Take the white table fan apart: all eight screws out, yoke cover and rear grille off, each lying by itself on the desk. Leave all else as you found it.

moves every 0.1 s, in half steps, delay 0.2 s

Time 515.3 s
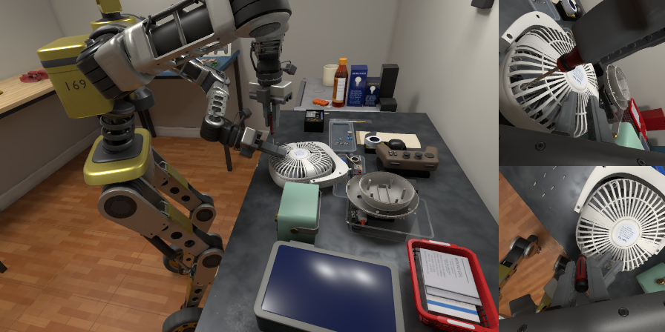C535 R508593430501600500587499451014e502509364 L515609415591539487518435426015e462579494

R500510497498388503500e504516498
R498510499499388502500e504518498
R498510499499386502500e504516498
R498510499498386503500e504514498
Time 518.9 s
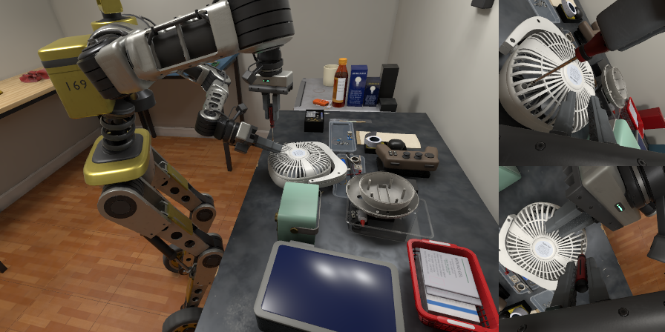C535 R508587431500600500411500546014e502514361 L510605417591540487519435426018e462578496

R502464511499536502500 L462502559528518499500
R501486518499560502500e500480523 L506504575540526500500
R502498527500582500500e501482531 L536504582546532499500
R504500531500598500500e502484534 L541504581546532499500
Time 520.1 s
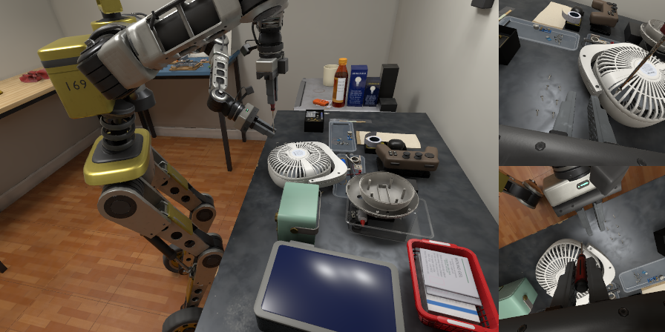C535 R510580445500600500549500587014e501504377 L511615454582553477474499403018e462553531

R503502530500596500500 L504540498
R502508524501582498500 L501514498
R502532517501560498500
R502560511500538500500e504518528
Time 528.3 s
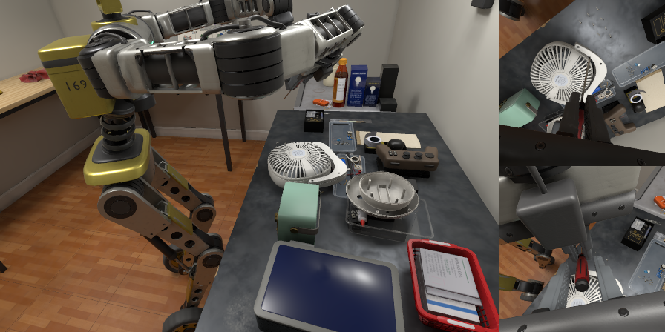C535 R526564434468570564585491552033e497525344 L524570440517598491585490552009e476522506

R527442448
R523448453
R515464466500500500503
R506482485
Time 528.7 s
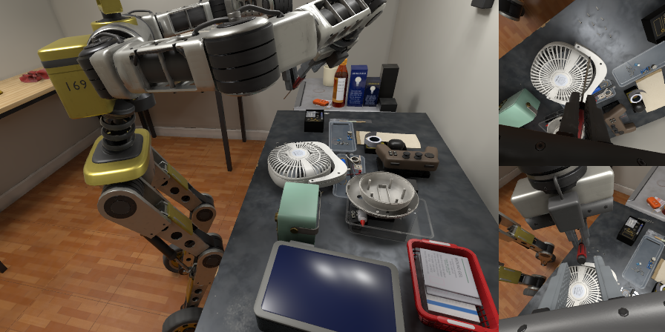C535 R531553424468570564585491552033e495522341 L524570440517598491585490552009e476522506

hold
hold
hold
hold
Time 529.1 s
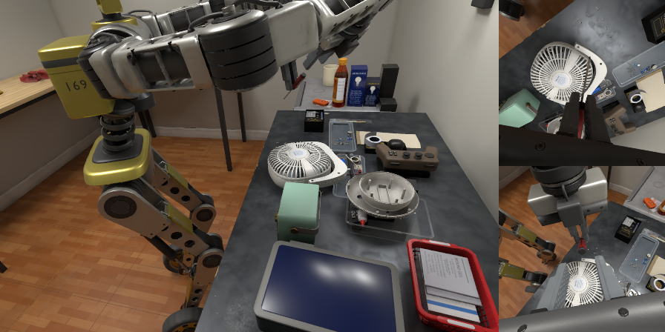C535 R533548420468570564585491552036e494521341 L524570440517598491585490552009e476522506

hold
B500500503
B500500511
B500500524
R500500503 B500500537
L500500503 B500500548
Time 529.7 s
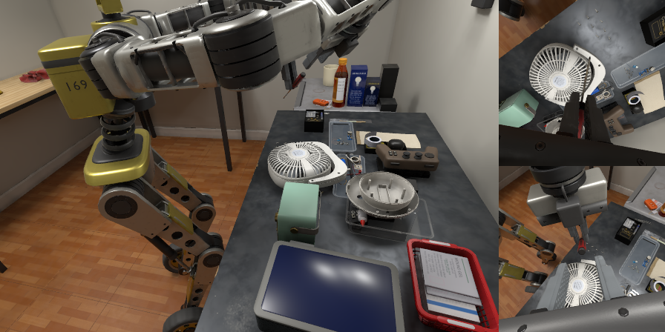C535 R534548423467570564584491554036e496521342 L523570442517598491584490554009e475522507

R500500503 B500500557
L499500502 B500500565
L499500502 B500500571
R499500502 B500500576
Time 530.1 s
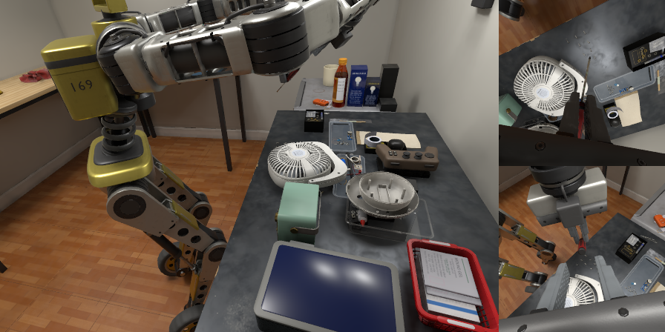C535 R534548442458570558575491566036e507521355 L520570460518598494575490566009e465522516

B500500578
B500500577
B500500574
B500500569
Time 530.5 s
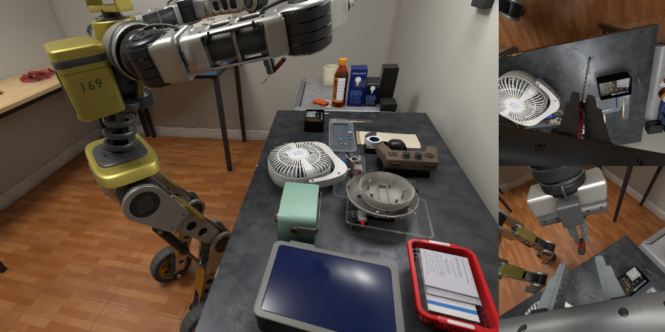C535 R529548468447570548560491579036e521521380 L512570483519598498560491579009e444522527

B500500562
R501500498 B500500553
B500500543
B500500532
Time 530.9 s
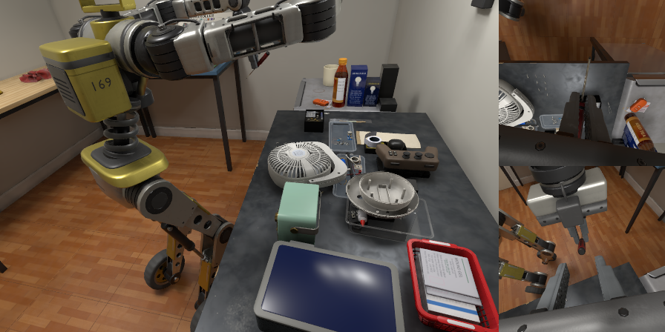C535 R517548495437570535541491591036e529521405 L498570505519598502541491591009e423522533

R501500498 L501500498 B500500520
hold
R502500497 L502498497 B502500495
B506500484
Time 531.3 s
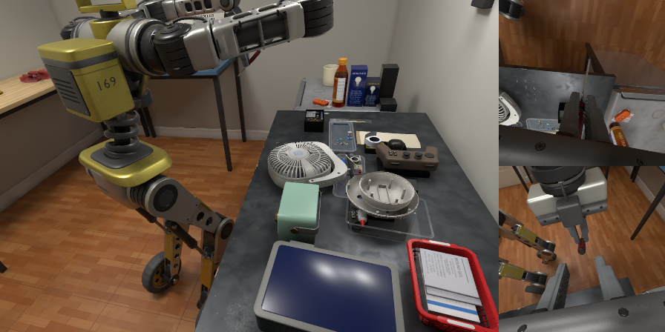C535 R511548504435570529533491594036e532521417 L491570513519598503533491594009e413522534

B510500474
L502502501 B514500465
R501500498 B518499457
B522499448
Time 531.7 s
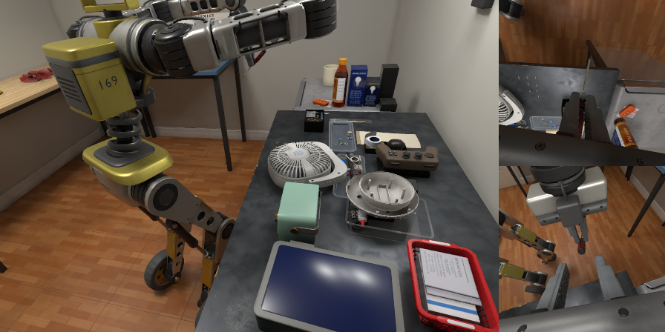C535 R517548500436570533538491592036e532521414 L497570510519598502538490592009e419522535

L503500500 B524499441
L501500498 B526498434
B529498429
R501500498 L501500498 B531498424
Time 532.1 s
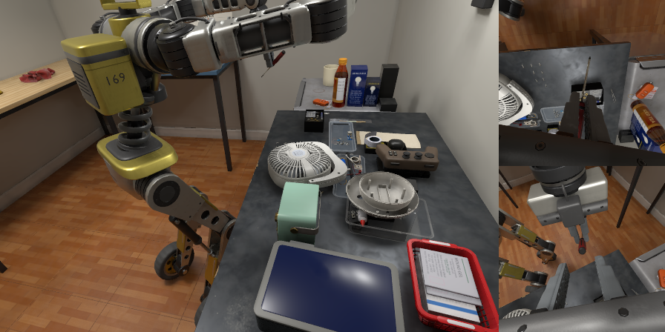C535 R533548488443570543552491585036e534521402 L516570501519598499552491585009e440522538

B532498421
B532497419
B532497419
B532498420
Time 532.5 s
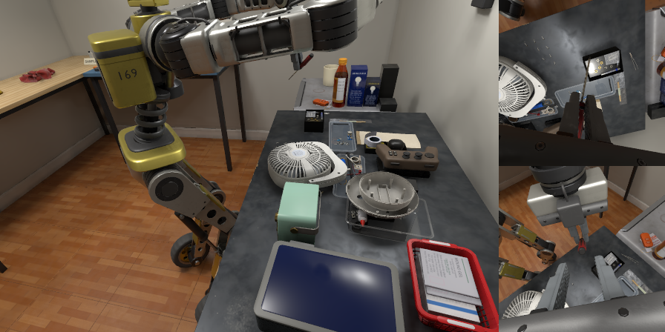C535 R552548467454570555570491570036e533521383 L538570484518598495570491570009e472522538

B531498422
R500500500 B530498425
B529498430
B526498435
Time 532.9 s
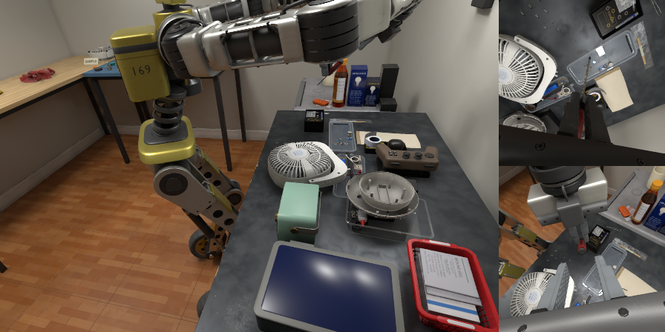C535 R566548441468570564585491552036e527521364 L556570461516598491585491552009e505522529

B523499442
B520499449
R499500502 B517499458
R500500503 B513500467
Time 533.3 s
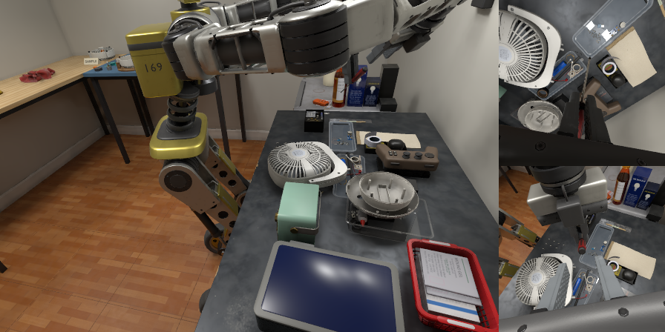C535 R572548419481570569593491535036e520521350 L566570441514598488593491535009e530522516

B509500477
B505500487
R500500503 L500500503 B502500493
L500500503 B500500488
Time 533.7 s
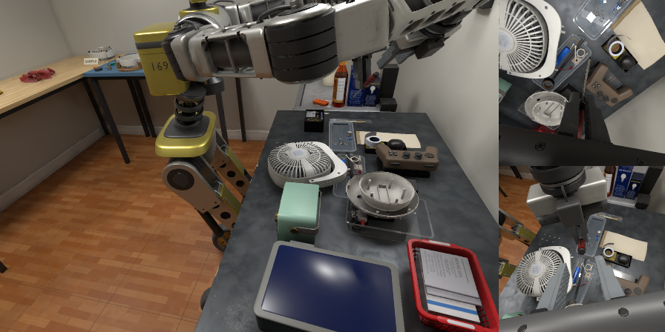C535 R574548408487570571596491526036e514521344 L570570430513598487596491526009e542522507

B500500475
R498500496 B500500459
L498500496 B500500446
B500500437
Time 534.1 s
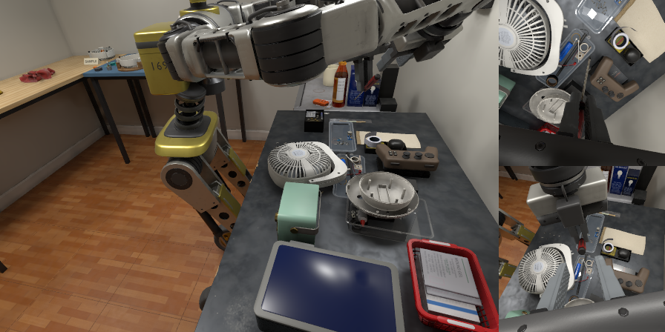C535 R571548402491570571597491521036e510521341 L569570424513598486597491521009e545522504

R498498499 B500500431
B500500428
R498500499 B500500429
B501500434
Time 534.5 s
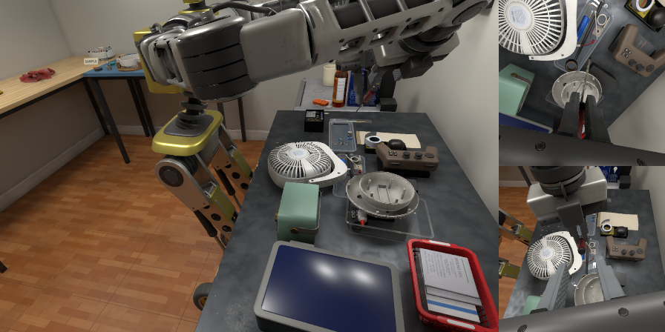C535 R559548380505570572600491502036e489521333 L561570403510598484600491502009e552522486

L500500500 B500500442
R502500501 B500500453
B500500467
R503500502 B500500483
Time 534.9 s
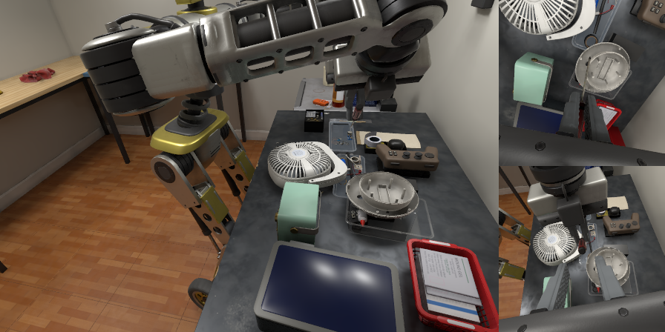C535 R543548362519570569598491483036e464521328 L549570384506598483598491483009e557522466

L503500502499500502500
hold
hold
R500500500
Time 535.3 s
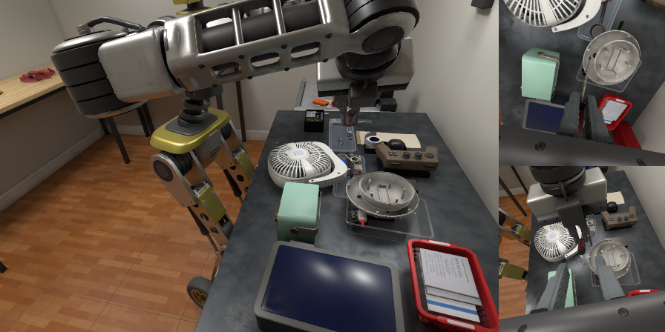C535 R539548358522570568597491478036e456521328 L546570380505598482597491479009e557522460

hold
hold
L511508516497482508500
L523514530493464512500
L534520541491454518500
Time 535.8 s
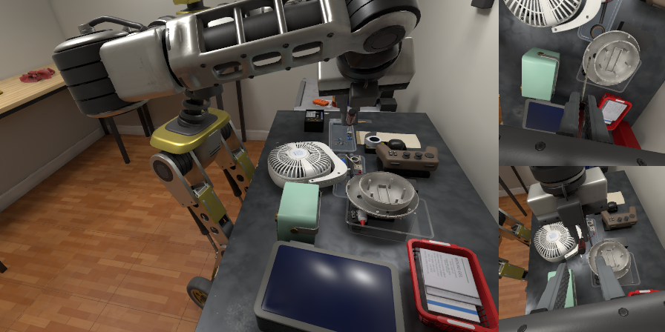C535 R539548358522570568597491479036e456521328 L546570380505598482598491480009e557522460

L536522545490450520500
L536524545491446521500
R500502500500502500497 L536522545490446523500
R498514503499516502500 L538522546490446523500e518520576
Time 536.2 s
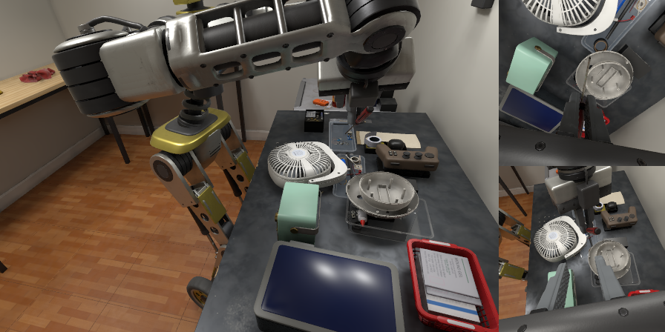C535 R539548358522570568597491479036e456521328 L553574389499597476599505515009e563527472

R495528506498530503496 L539522547490446523500
R494534508499538504500 L539522545490448523500
R496538509499542504496 L542522544489448524500
R496542509499542504500 L543524545489448524500
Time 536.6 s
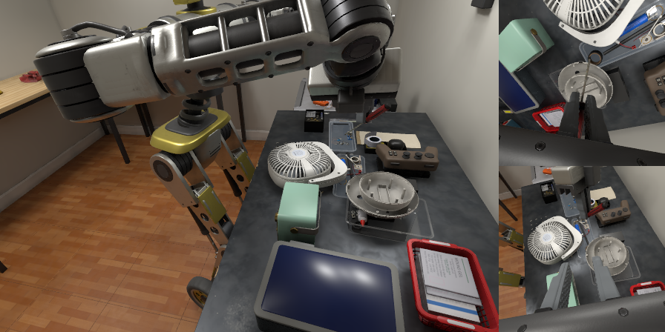C535 R539551359528571565594492468030e451522327 L560579397495595469585521548009e567532487

R493542510499542504496 L543524545491448526500
R492546507499542504500 L543524545491448526500
R492548507499542504495 L546524545491448526500
R491552508499542504500 L548524546491450526500e489510557
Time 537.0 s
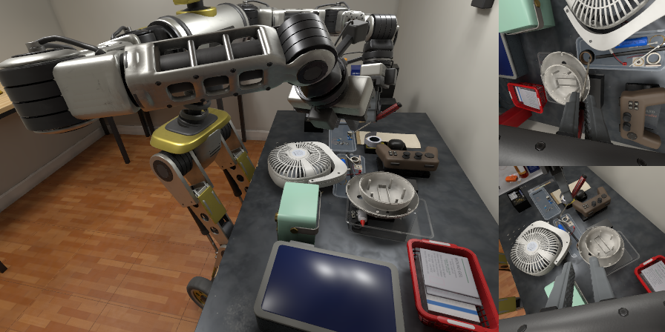C535 R537561361546572551578495437022e441524326 L571584408491590457551541576009e567538501

R491554508500544503500 L549522547491450526500e487510553
R491562508502544504500 L551522549491448526500e484512554
R490568510502540504500 L550526550492448527500
R490568510503534502500e503506500 L553526550491450528500
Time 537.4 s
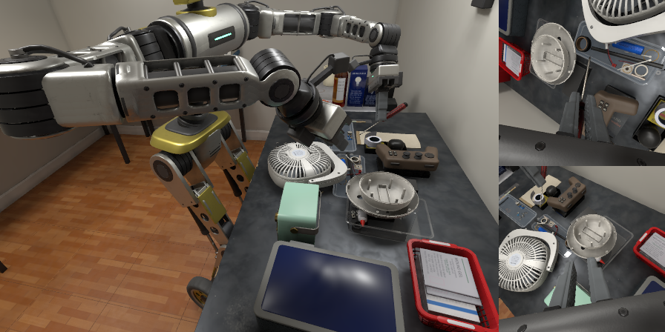C535 R535572363558574534554496416017e434525326 L581589418492585448510552585009e565541514

R491562508506528502500e510506500 L553524550491450528500
R495538506504516501500e506510499 L553526553494450528500
R498514503502506501500e503506500 L553526556494450528500
L555526557492450527500
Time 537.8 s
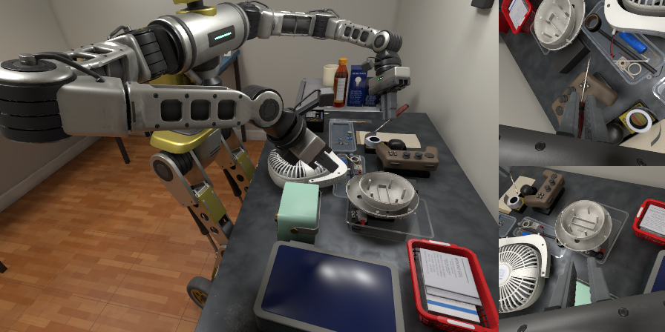C535 R534586365563574523534500406017e434526326 L592595429496581441467555577009e561544524

L556526558494450528500
L557528561494450528500
L557526564494448528500
L556526565494448528500
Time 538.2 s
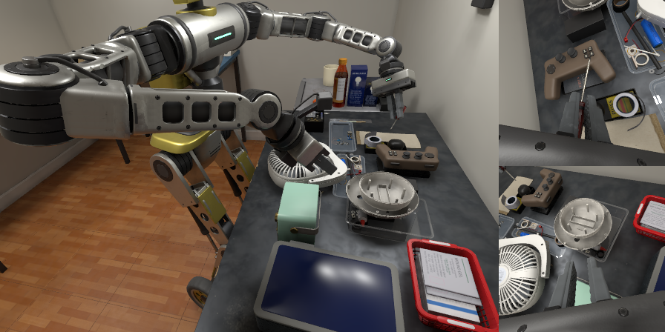C535 R533587366563574522532500405017e435527326 L605600441502578437431547555009e558546530

L556526568497448528500
L557528571497448528500
L556528575498448526500
L555526580498448526500
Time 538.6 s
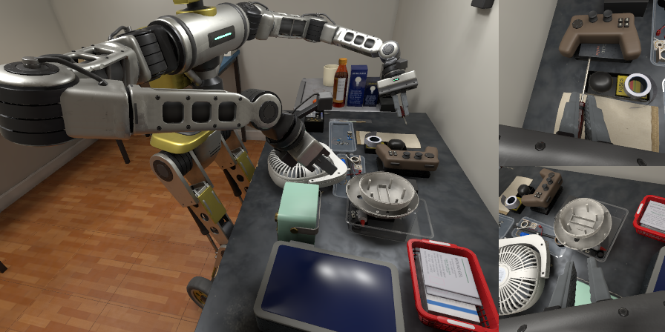C535 R533587366563574522532500405017e435527326 L617606456511577437407530521009e556547534

L554526584499448524500
L552526587500446523500e502496501
L549528587500446520500
L544534581500452517500
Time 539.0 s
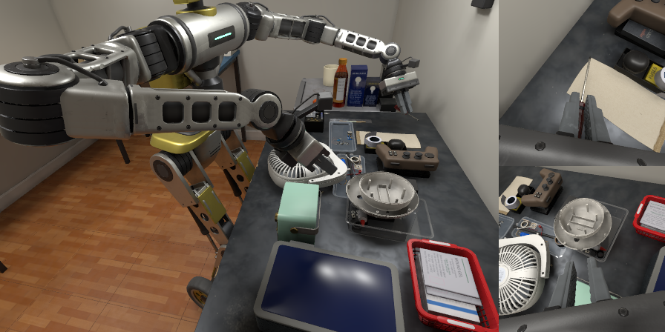C535 R533587366563574522532500405017e435527326 L629612473520579441402512483009e555549534

L535548567502462514500
L521558536501478508500
L510558507500492503500
L502546497
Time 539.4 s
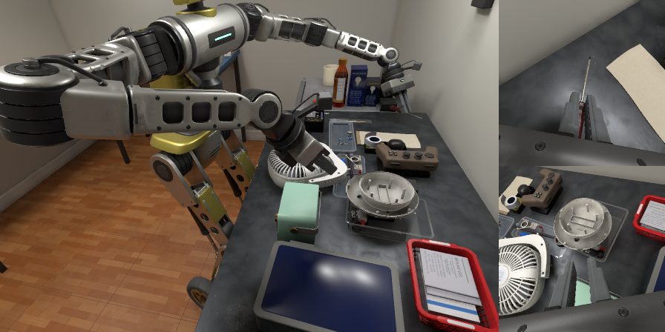C535 R533587366563574522532500405017e435527326 L637621489528582449412500452009e556550532

L501528498
L500514500
L498504499500500500525
L500500500
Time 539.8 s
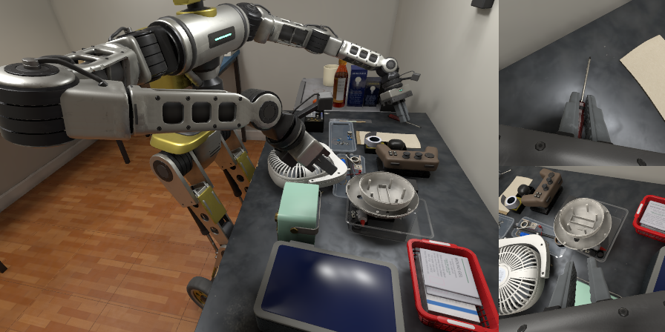C535 R533587365563574522532500405017e435527326 L638629489528582450413500451009e557556527

hold
hold
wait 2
L499472502
L498442503501502498500
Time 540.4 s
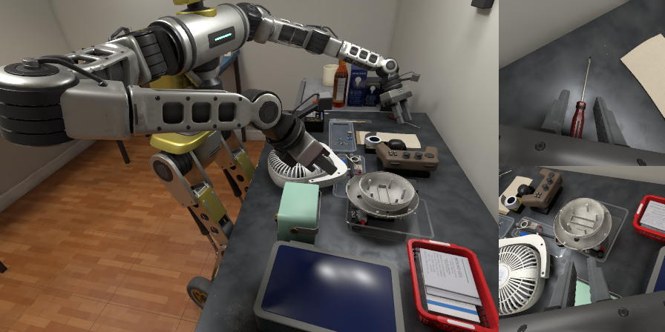C535 R533587365563574522532500405017e435527326 L638629489528582450413500451034e557556526

L490426500504508495500
L483428490507518490500e489454542
L471440473512536481500e487460538
L459456459516554472500e487474530
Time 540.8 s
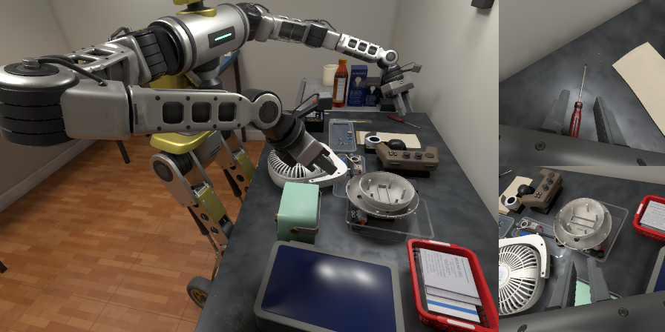C535 R533587366563574522532500405017e435527326 L637619489528582450412502453034e556551533

L453468449518566466500e487482523
L454470448518568463500
L453474447519568465500
L454474445518568466500
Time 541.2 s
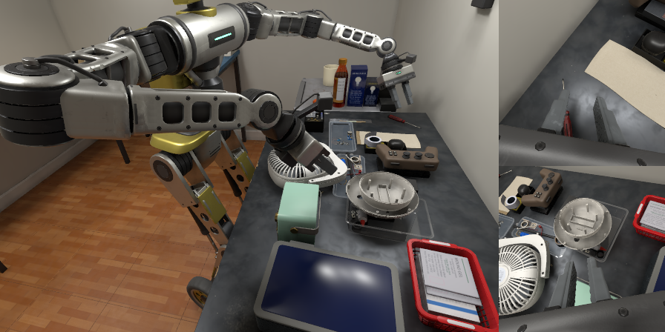C535 R533587366563574522533500405017e435527326 L629609481526582449403523488034e553544540

L455474443517570465500
L454476445515570466500
L454476445515570466500
L455476443514570465500
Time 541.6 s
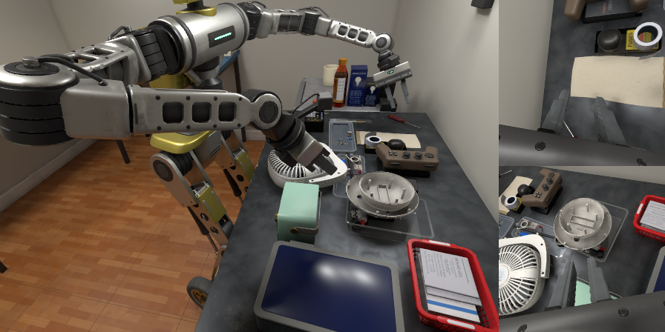C535 R533587365563574522532500405017e435527326 L619603469522583448421546540034e552542541

L457478445512570464500
L457480445511570466500e508496489
L457480445511570466500e512496484
L457478445509570464500e515494481
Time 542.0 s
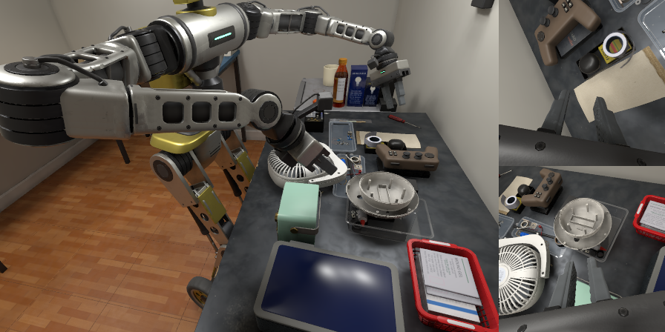C535 R533587365563574522532500405017e435527326 L609598458516583447466555576034e553542540

L458480443507570465500
L460480444507570465500
L460482444507570465500
L461482443504570465507
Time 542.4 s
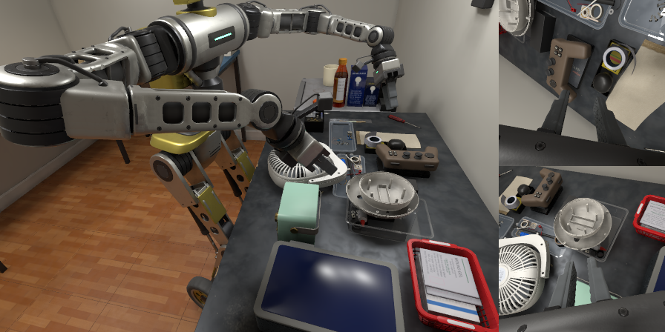C535 R533587365563574522532500405017e435527326 L600594446510583446523551583034e556541536

L461482443502572464500
L461482443502572464508
L462484444499570464500
L464484442497570465508e517496460
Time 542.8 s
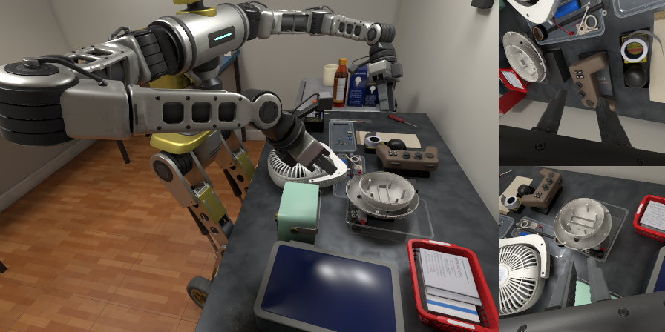C535 R533587365563574522532500405017e435527326 L591590433504583445574535558041e559542529

L464486442497570465500
L464486442497570465508
L464486442495570464500
L466486442493570462508
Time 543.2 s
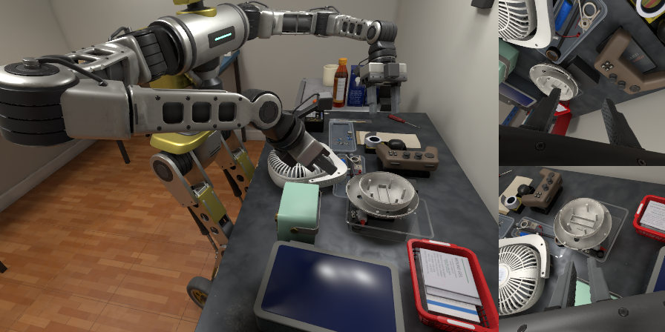C535 R533587366563574522532500405017e435527326 L583586421496583444599512511057e563542521

L466488442491570463500
L466488442489570464508
L466488442488570463500e508496446
L466488442488570463508
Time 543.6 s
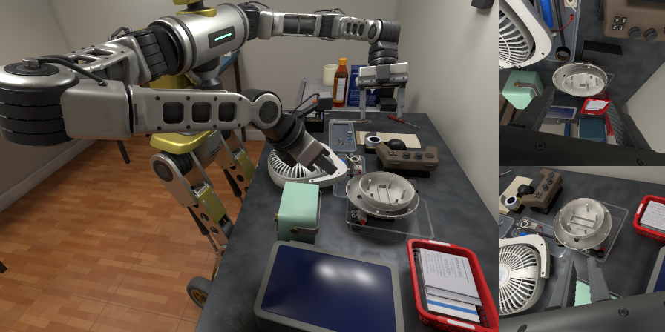C535 R533587365563574522532500405017e435527326 L575583409489582444590484460073e566543510

L468490440485570464500
L469490441482570464508
L469492441482568464500
L469492441479568464508
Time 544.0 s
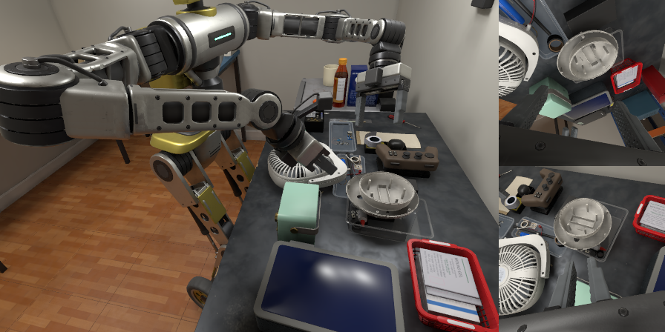C535 R533587365563574522532500405017e435527326 L568581396481580444551459425089e567543498

L470492440479568464500
L474492442478564466505
L477492450480554470500e491498453
L482496464484542478500e492496464
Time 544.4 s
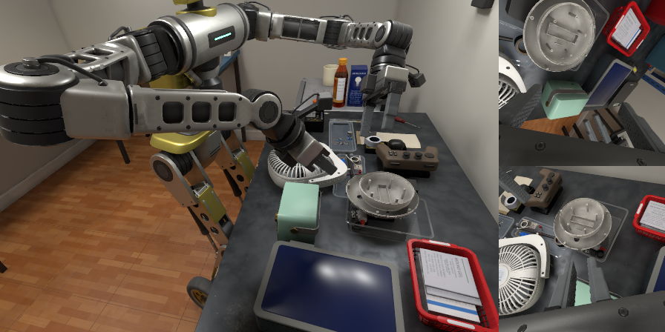C535 R533587366563574522532500405017e435527326 L561579383473578444496441419105e565545485

L490498480490524487500
L495500494496508495500
L500500500
hold
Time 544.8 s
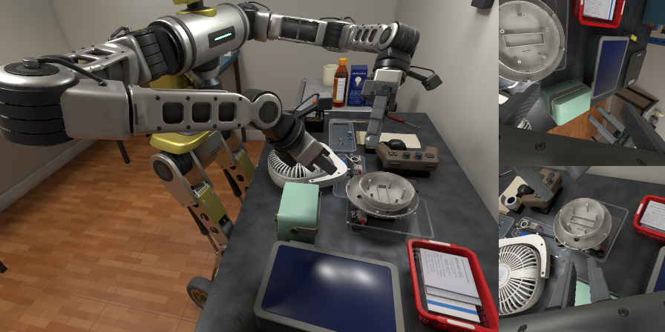C535 R533587365563574522532500405017e435527326 L557578375468576444463436433110e564545476

B500500501
B500500508
B500500521
R502500501 L502500501 B500500537
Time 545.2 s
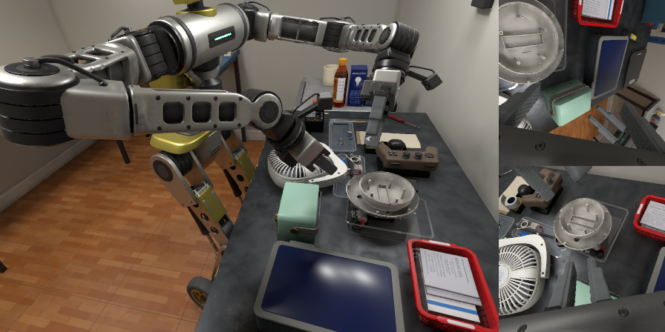C535 R534587366563574522533500406017e435527326 L557578375469577444462436433110e564545476

L503500502 B500500550
R502500501 B500500560
R502500501 L500500503 B500500568
B500500572
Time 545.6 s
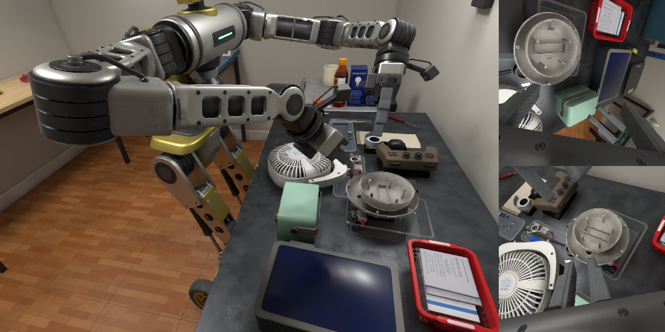C535 R544587376560574530544500410017e448527324 L567578388476577441471436429110e561545487

B500500572
L500500500 B500500568
B500500562
B500500552
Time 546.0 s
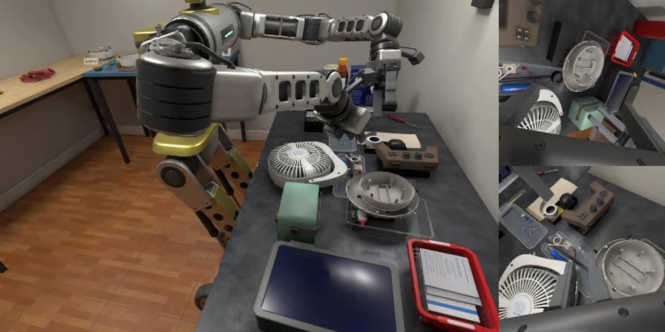C535 R559587397552574542562500421017e476527326 L578578414489577437486436425110e552545509

B500500540
L500500497 B500500526
R500500497 B500500511
R498500496 L500500497 B498500506
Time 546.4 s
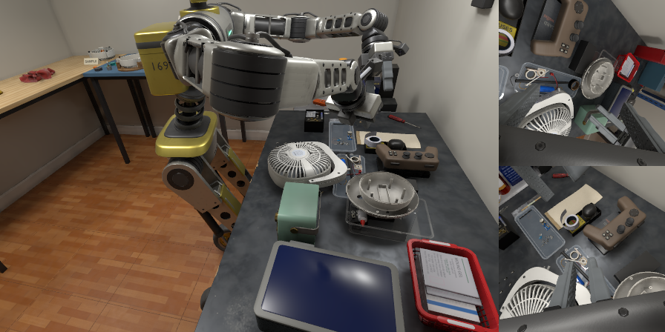C535 R566587412546574549573500431017e496527331 L583578432498577436497436424110e542545524

L500500497 B495500512
B491500524
R500498503 B487500534
R500500503 L500500503 B483499543
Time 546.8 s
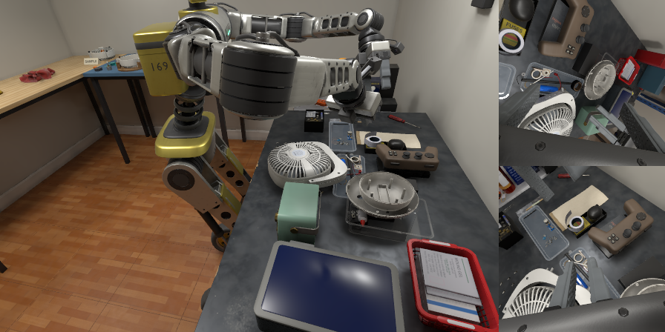C535 R566587416544574550575500434017e499527332 L582578436500577436500436423110e538545526

B480499551
R499500502 L499500502 B477499559
B475499565
L499500502 B473498571
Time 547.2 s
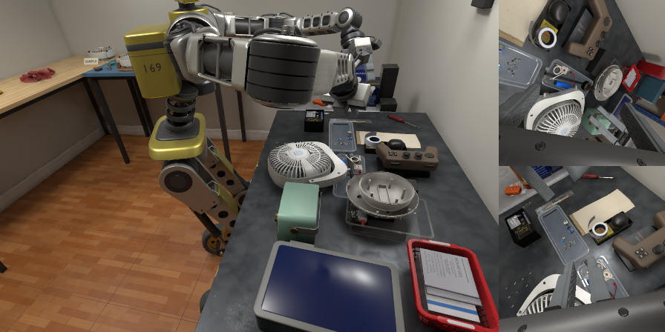C535 R563587431537574556583500445017e507527338 L576578453509577436510436424110e522545536

R500500500 B471498575
B469498578
B469498580
B469497582
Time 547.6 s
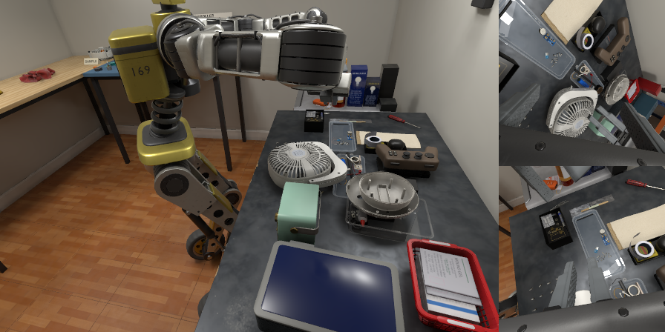C535 R553587454524574563593500464017e519527351 L561578479522577440527436428110e492545548

L500500500 B469497581
B469498579
B470498576
B472498573
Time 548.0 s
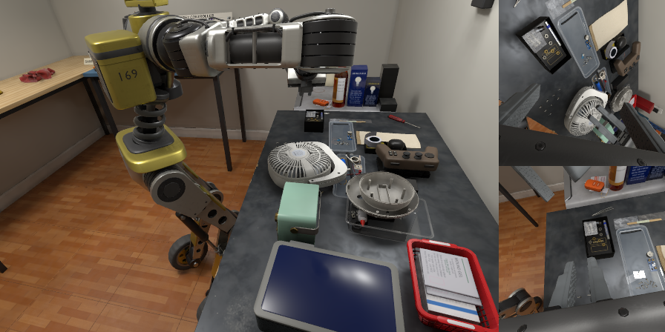C535 R537587477508574566599500487017e528527368 L538578502536577447543436437110e455545552

B475498567
B477499561
B479499553
L501500498 B482499545
